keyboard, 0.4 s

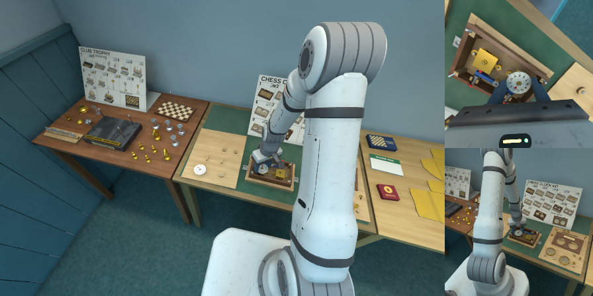R 175 712 446, -1 100 0, -92 -1 -40, 53. Base. Camera 764, 0 79 61, 100 0 0

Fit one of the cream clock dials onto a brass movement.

> z11
